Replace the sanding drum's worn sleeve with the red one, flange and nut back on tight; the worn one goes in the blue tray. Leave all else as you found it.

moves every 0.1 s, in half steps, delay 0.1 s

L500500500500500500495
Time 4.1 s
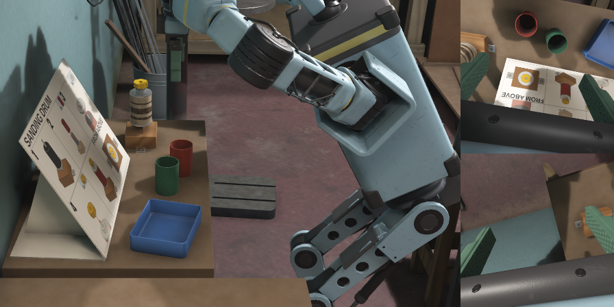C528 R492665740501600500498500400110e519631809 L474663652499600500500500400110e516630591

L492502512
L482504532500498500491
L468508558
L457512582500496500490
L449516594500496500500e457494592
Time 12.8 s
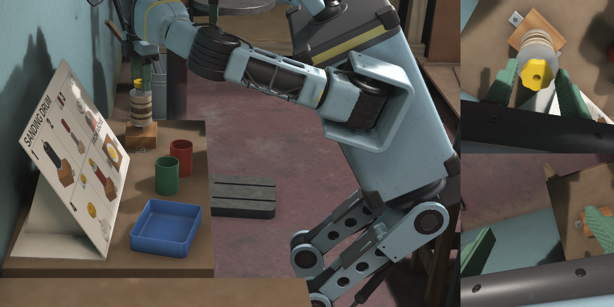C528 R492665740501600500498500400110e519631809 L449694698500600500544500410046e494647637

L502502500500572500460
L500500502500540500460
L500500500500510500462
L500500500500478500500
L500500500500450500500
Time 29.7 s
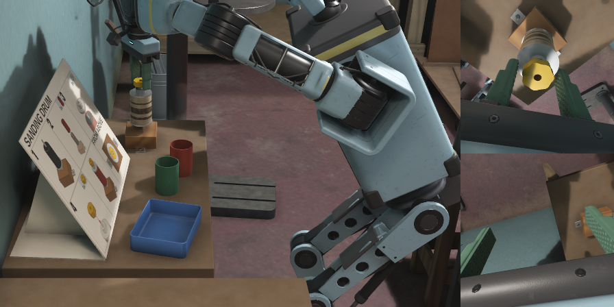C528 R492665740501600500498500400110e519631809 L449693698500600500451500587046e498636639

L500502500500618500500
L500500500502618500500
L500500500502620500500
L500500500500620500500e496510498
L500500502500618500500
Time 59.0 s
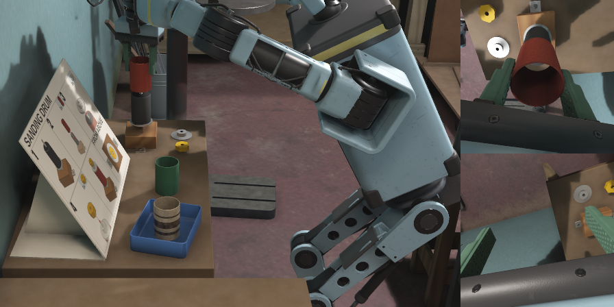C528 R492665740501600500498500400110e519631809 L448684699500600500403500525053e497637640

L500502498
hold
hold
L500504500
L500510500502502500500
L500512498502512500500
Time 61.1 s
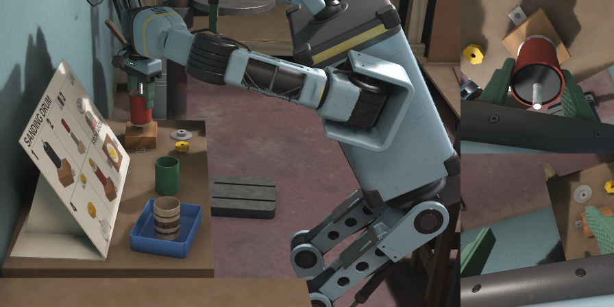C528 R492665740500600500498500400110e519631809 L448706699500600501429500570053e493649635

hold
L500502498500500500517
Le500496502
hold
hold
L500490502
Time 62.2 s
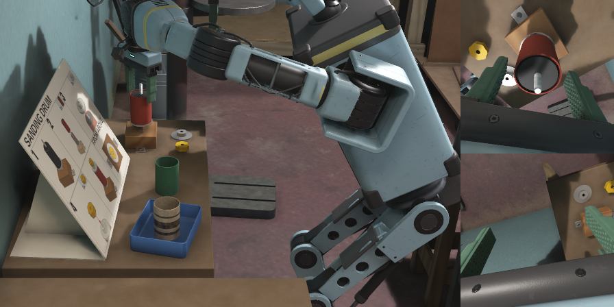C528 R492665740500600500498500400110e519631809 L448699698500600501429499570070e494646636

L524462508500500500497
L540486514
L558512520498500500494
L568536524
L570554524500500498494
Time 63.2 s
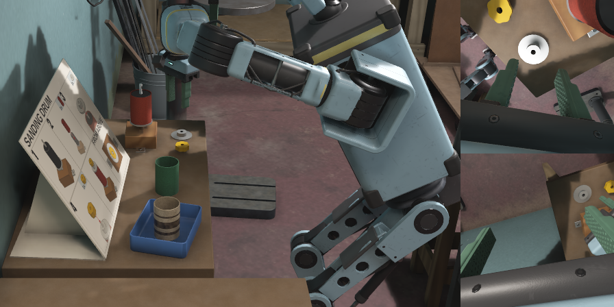C528 R492665740501600500498500400110e519631809 L472711707500600500429500570046e494645634

L506552502
L502532500
L500514500
L498504500
hold
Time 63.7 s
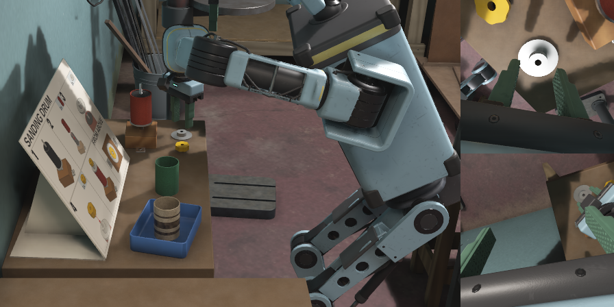C528 R492665740501600500498500400110e519631809 L474723707500600500429500570042e493651634

hold
hold
L500514500500500500495
L500530500
L500536500
L500530498
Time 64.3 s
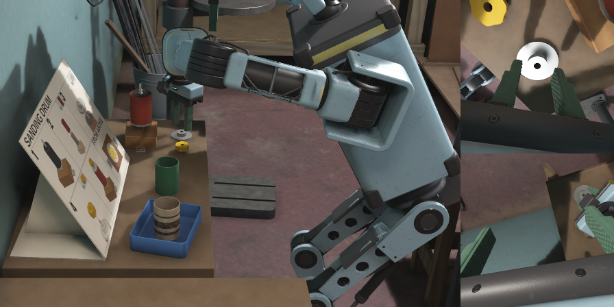C528 R492665740500600500498500400110e519631809 L474726707500600501429499570037e492652635

L500518500
L500506500
hold
L500500500500500500463
hold
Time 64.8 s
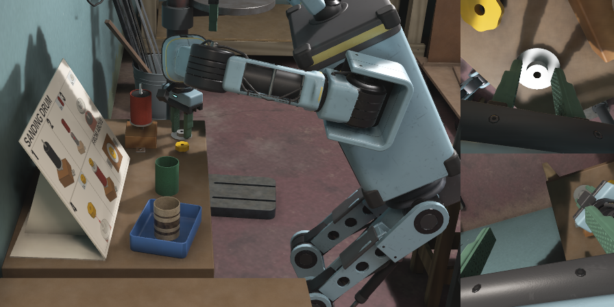C528 R492665740500600500498500400110e519631809 L474731707500600500429500570037e492655635

hold
hold
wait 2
L500490500
L500476500
L498448500
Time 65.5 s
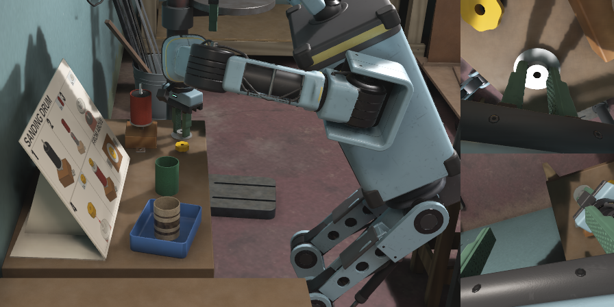C528 R492665740501600500498500400110e519631809 L474730707500600500429500570025e492654635

L492420498
L484400494
L474392490
L462394488
L452398484
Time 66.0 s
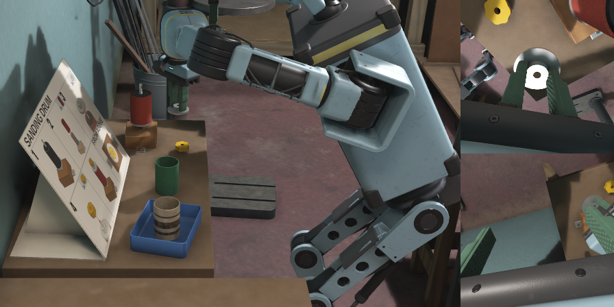C528 R492665740500600500498500400110e519631809 L471708706500600500429499570025e494645633

L440406480
L432416478498500500500
L432436478
L440460480
L456496484
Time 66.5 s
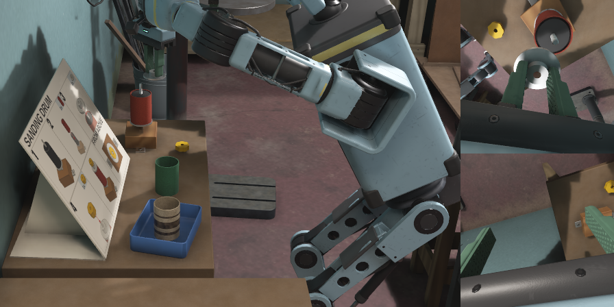C528 R492665740500600500498500400110e519631809 L455685701501600500429501570025e497638637

L472524490
L486532496
L496522500
L502512500
hold
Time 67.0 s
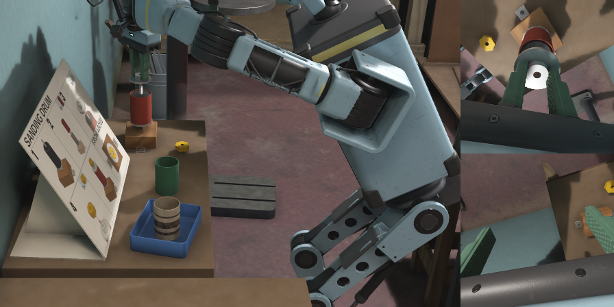C528 R492665740501600500498500400110e519631809 L448688699500600500429501570025e496641639

hold
hold
L498504500
L498510500
L500514500
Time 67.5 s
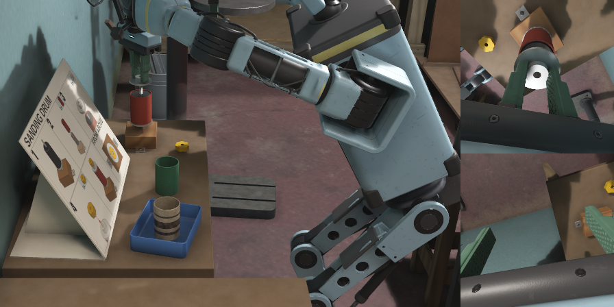C528 R492665740500600500498500400110e519631809 L448689698500600500429500570025e496642638

L500514500
L500518500
L500524500
L500528500e498508496
L500526498e498506496
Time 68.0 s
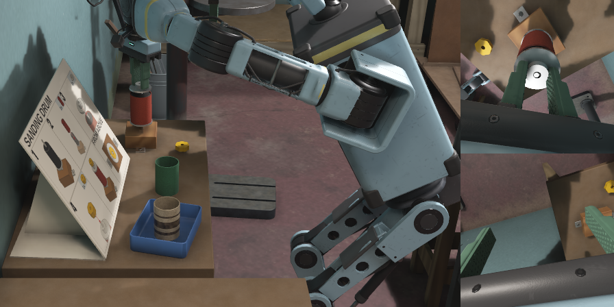C528 R492665740501600500498500400110e519631809 L448694698500600500429500570025e495644637

L502516500e500502496
hold
L500502500
hold
L500502500500500500518
hold
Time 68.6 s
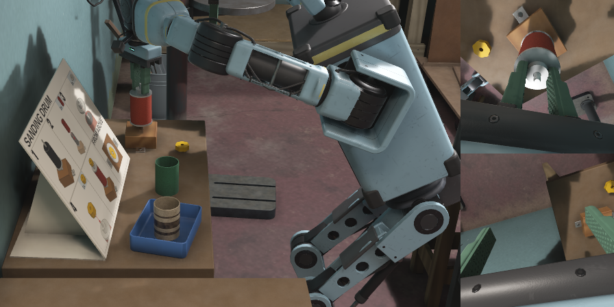C528 R492665740500600500498500400110e519631809 L448697698500600500429500570025e495644637

hold
hold
L498496500
L498478500
L502460500
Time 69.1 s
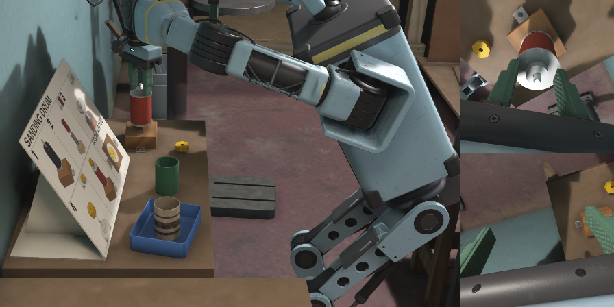C528 R492665740501600500498500400110e519631809 L448697698500600500429500570043e495644637

L510452496
L518456492
L536478484
L554506476
L568534470
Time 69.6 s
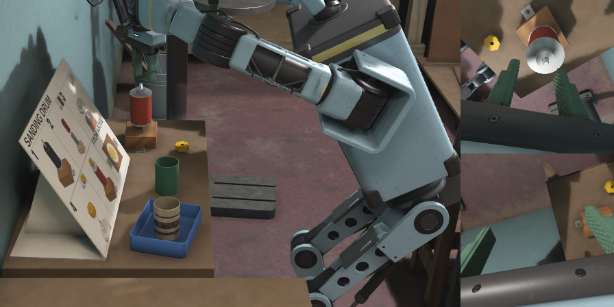C528 R492665740501600500498500400110e519631809 L452687697500600500429500570043e497639634

L574552468500500498503
L570568472
L562578476500500498503
L548588480
L534592484
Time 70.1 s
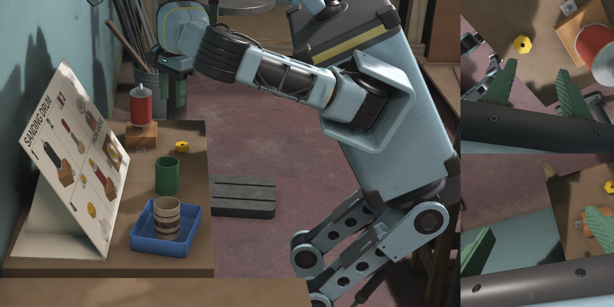C528 R492665740501600500498500400110e519631809 L470702689500600500429500570048e498641617

L520586492e492532490
L510570496e492526500
L504546500
L502524500
L500508500
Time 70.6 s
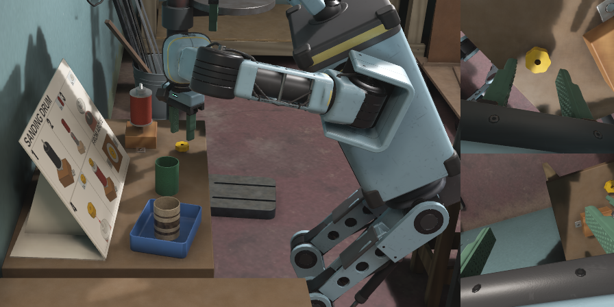C528 R492665740500600500498500400110e519631809 L475722687500600500429500570048e496649615

hold
hold
L500516500500500500497
L498532500
L500538500
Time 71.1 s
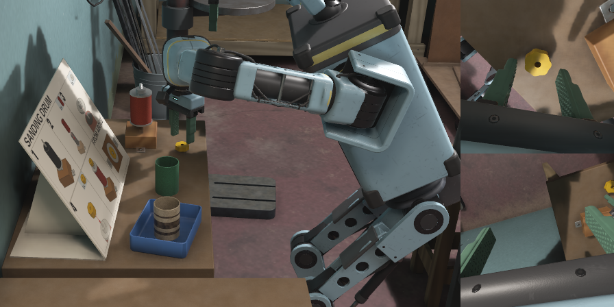C528 R492665740500600500498500400110e519631809 L475724687500600500429500570046e495650615

L500532500
L500520500
hold
hold
L500500500500500500460
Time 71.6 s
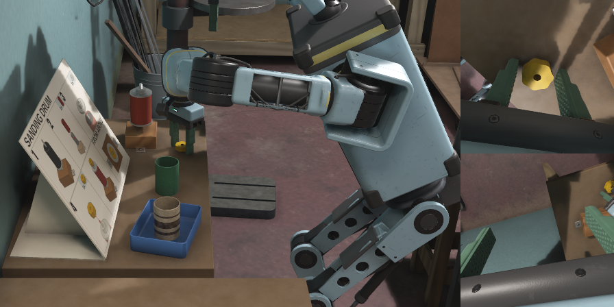C528 R492665740501600500498500400110e519631809 L475731687501600500429501570045e494654616

L500500500500500500460
L500500500500500500464
hold
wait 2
L500490500
L500476500
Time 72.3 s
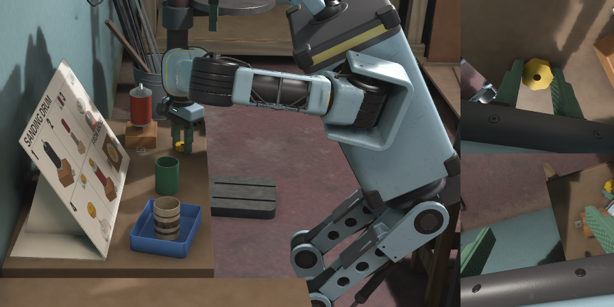C528 R492665740501600500498500400110e519631809 L475731687501600500429501570034e494654616

L498454502500494500500
L494432502500488500500
L488414504500484500500
L482408508500484500500e512454508
L472408514500482500500e512452518
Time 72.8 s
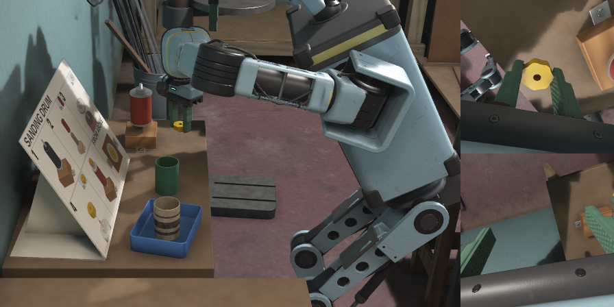C528 R492665740501600500498500400110e519631809 L474714687500600500423500564034e496647615

L462410518500482500500
L452416520500482500500
L446420522500482500500
L440428526500482502500
L436438528500484502500
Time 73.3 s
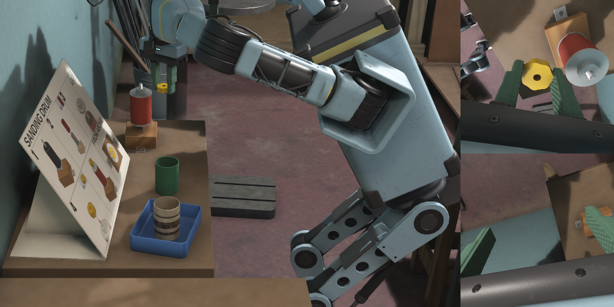C528 R492665740501600500498500400110e519631809 L462691693501600500413500550034e498638623

L440456526500486502500
L450476520500490502500
L464506514500490500500
L478528508500492500500
L490532504
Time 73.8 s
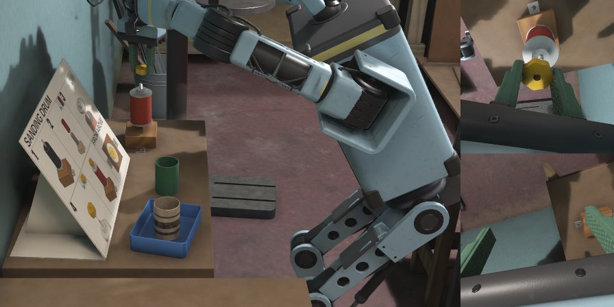C528 R492665740500600500498500400110e519631809 L449685698501600500408501540034e497637638

L498522500500498502500
L500512500
hold
hold
hold
L502506500
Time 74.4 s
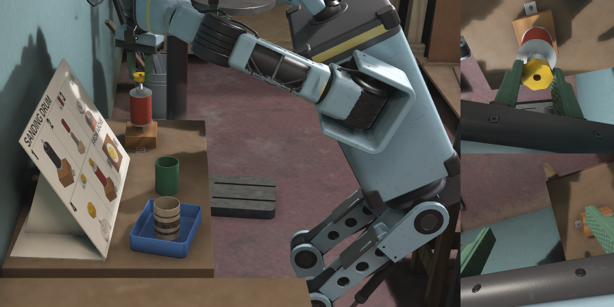C528 R492665740500600500498500400110e519631809 L448689698500600500408500538034e496640638

L502510500
L500512500
L500512500
L500512500
L500512500
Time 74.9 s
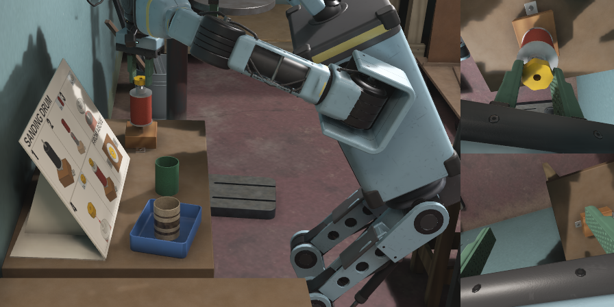C528 R492665740501600500498500400110e519631809 L449692699500600500408500538034e496641638

hold
L500504500
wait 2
L500504500500524500500
L500504500500550500500
L500504500500576500500
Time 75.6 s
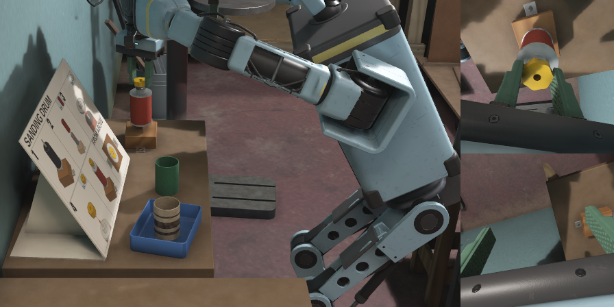C528 R492665740500600500498500400110e519631809 L448693698500600500410500544034e496642637

L500504500500594500500
L500504500500602500500
L500504500502604500500
L500504500502606500500
L500504500502606500500e496506500
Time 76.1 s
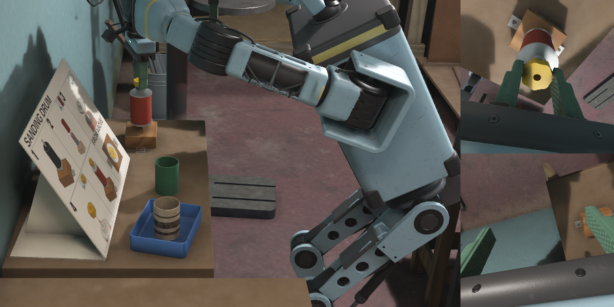C528 R492665740500600500498500400110e519631809 L448693698500600500472500596034e494645637

L500504500502604500500
L500504500502604500500
L500504500502606500500
L500504500502606500500
L500504500502604500500
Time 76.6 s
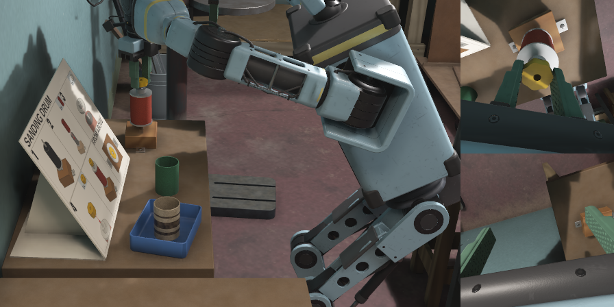C528 R492665740500600500498500400110e519631809 L448693698500600499562501578034e494647637

L500504500502604500500
L500504500502604498500
L500504500502604498500
L502504500502606500500
L502504500502606498500
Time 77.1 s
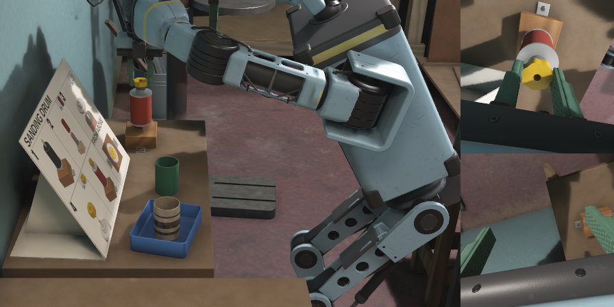C528 R492665740500600500498500400110e519631809 L448693698499600500600501494034e493649637

L502506500500604498500
L500506500500604500500e498504502
L500506500500606500500
L502506500500606500500
L502506500500604500500
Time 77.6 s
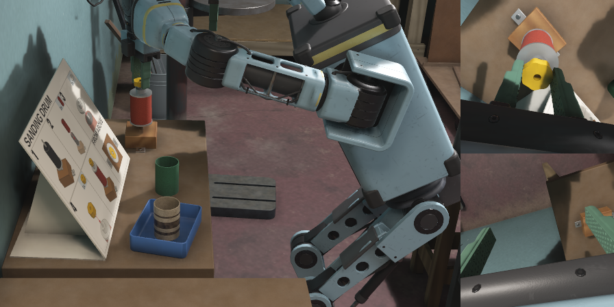C528 R492665740500600500498500400110e519631809 L448693698500600500552500415034e493651636

L502506500500604500500
L500506500500606500500
L500506500500602500500
L502506500502586500500
L502506500502564500500
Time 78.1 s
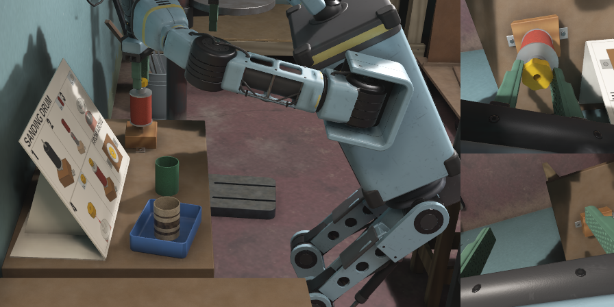C528 R492665740500600500498500400110e519631809 L448693698500600500461500408034e492653637

L502506500500536498500
L502504502500514498500
hold
hold
L500500500500500500500
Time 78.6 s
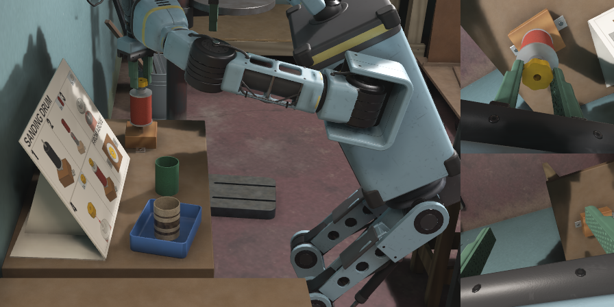C528 R492665740501600500498500400110e519631809 L448693698500600500436500423034e492653637

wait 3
L500502500500500500512
L502504502500494500500
L502504502500474498500
L500502500500448498500
L498500498500418500500
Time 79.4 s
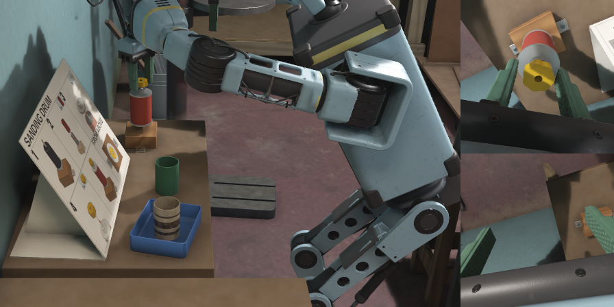C528 R492665740500600500498500400110e519631809 L449693699500600500446500416046e492654637

L500498500500394500500
L500498500500384500500
L500500500500382500500
L500500500500382500500
L500500500498382500500
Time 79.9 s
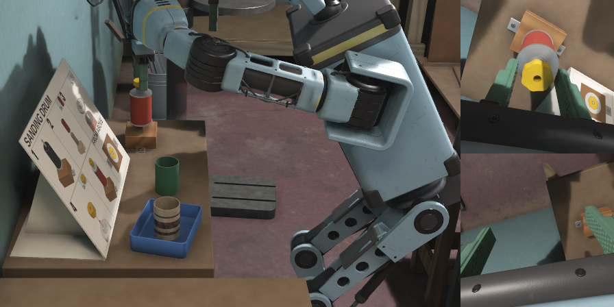C528 R492665740500600500498500400110e519631809 L449693699500600500542501409046e492653636

L500500500498382498500
L500500500500382500500
L500500500500382500500e504486496
L500500498500382500500
L500498500500382500500
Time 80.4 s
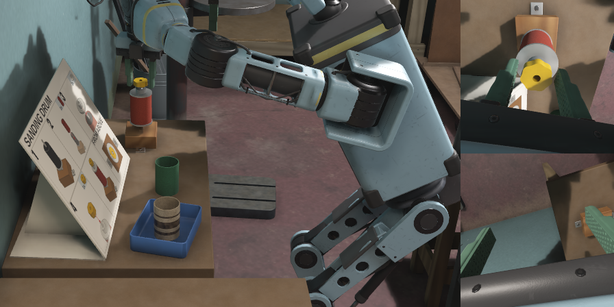C528 R492665740500600500498500400110e519631809 L449693698500600500600500495046e493651636

L500500500500382500500
L500500500500382500500
L500500500500382500500
L500498500500382500500
L500498500500382498500
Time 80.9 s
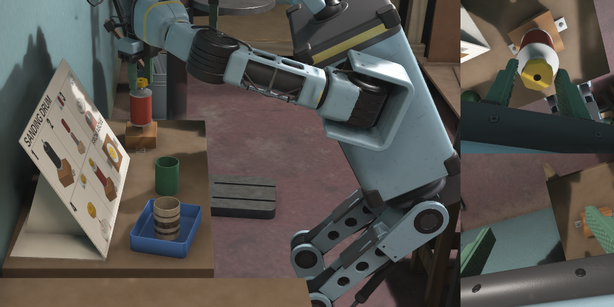C528 R492665740501600500498500400110e519631809 L448693698500600500550500586046e493648636

L500500500500382498500
L498500500498382500500
L500500500498382500500e506482504
L500498500500382500500
L500498500500382500500
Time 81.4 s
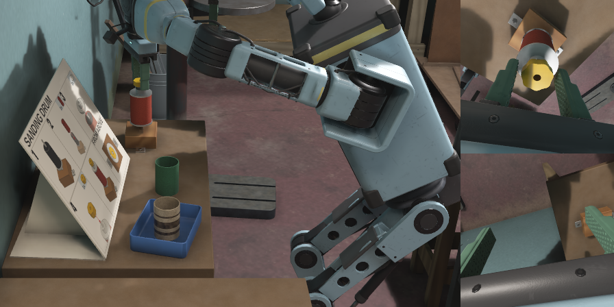C528 R492665740501600500498500400110e519631809 L448693698500600500446500584046e494645637

L500498500500386500500
L500502500500406498500
L500500500500430498460
L500500500500462500460
L500500500500494500460
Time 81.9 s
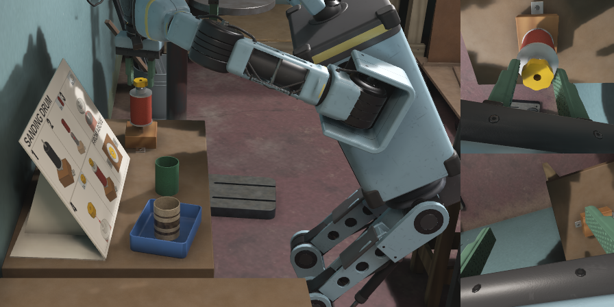C528 R492665740500600500498500400110e519631809 L448693698500600500401500516035e495643637

L500500500500526500490
L500500500500552500490
L500500500500584500490
L500500500500608502500
L500500500502618500500
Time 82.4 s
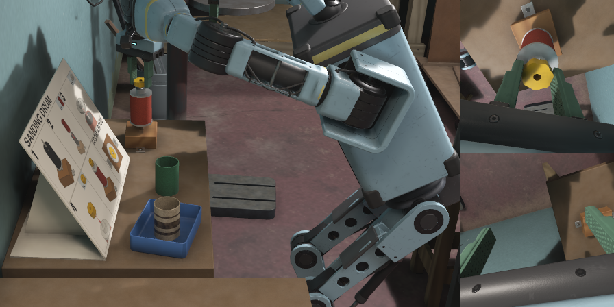C528 R492665740501600500498500400110e519631809 L448693698500600500418500558034e495644637

L500500500502618500500
L500500500502618502500
L500500500502620502500
L500500500502620500500e500504496
L500500500502620500500
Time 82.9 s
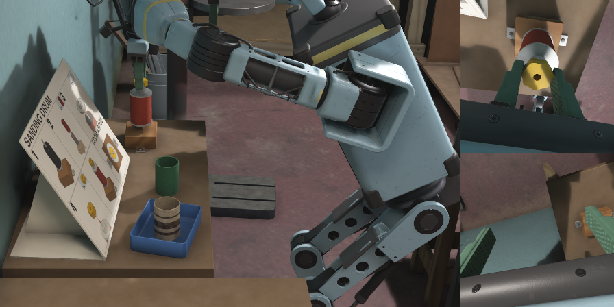C528 R492665740501600500498500400110e519631809 L448693698500600500515500599034e494647637

L500500500502620500500
L500500500502620500500
L500500500502620500500
L500500500502620500500
L500500500502620500500
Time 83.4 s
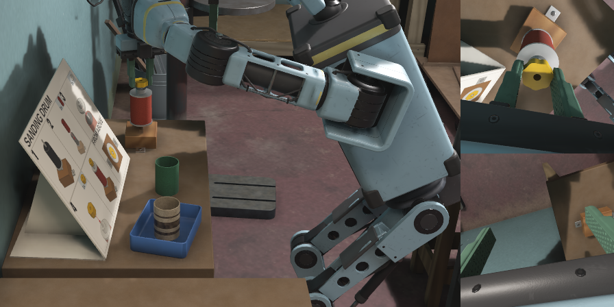C528 R492665740501600500498500400110e519631809 L448693698499600500595501531034e493649636

L500500500500620500500
L500500500500618500500
L500500500500618500500
L500500500500620500500
L500500500500620500500
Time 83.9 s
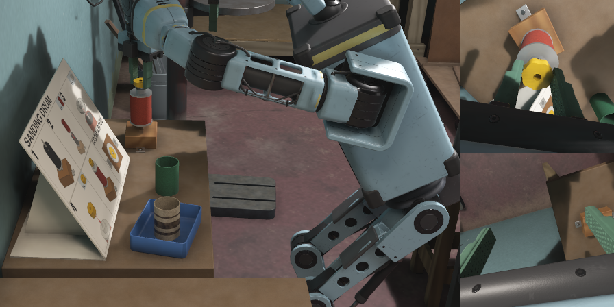C528 R492665740501600500498500400110e519631809 L448693698500600500571500429034e492652636

L500500500500620500500
L500500500500620500500
L500500500500620500500e500498502
L500500500502616500500
L500500500502596500500
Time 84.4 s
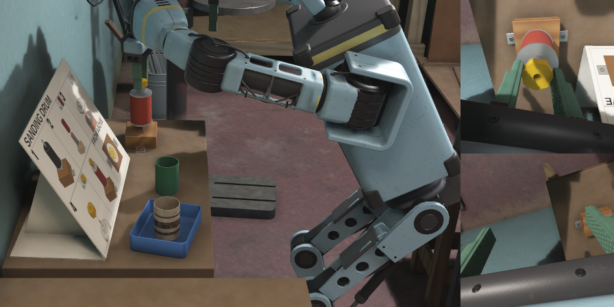C528 R492665740501600500498500400110e519631809 L448693698500600500468500405034e492653637

L500500500500570500500
L500500500500538500500
hold
L500500500500502500500
hold
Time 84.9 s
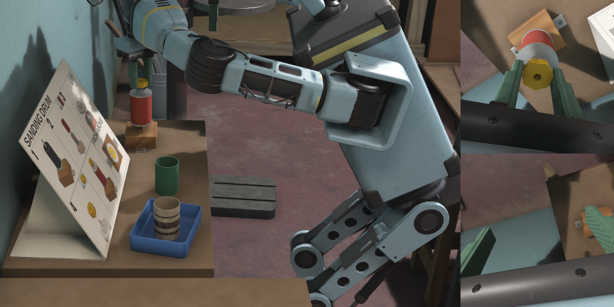C528 R492665740500600500498500400110e519631809 L448693698500600500431500427034e492654637

L500500500500500500512
hold
L500500500500494500500
L500500500500474500500
L500500500500448500500
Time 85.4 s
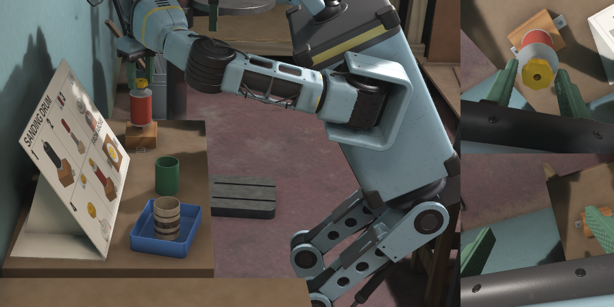C528 R492665740501600500498500400110e519631809 L448693698500600500434500425046e492654637

L500500500500416500500
L500500500500392500500
L500500500500384500500
L500500500500382500500
L500500500500380500500
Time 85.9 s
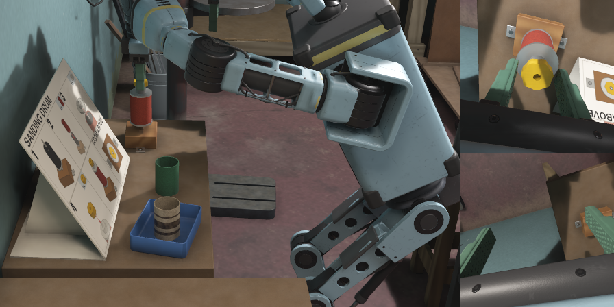C528 R492665740501600500498500400110e519631809 L448693698500600500515500401046e492653637

L500500500500380500500
L500500500500380500500e504488496
L500500500500380500500
L500500500500380500500
L500502500500380498500
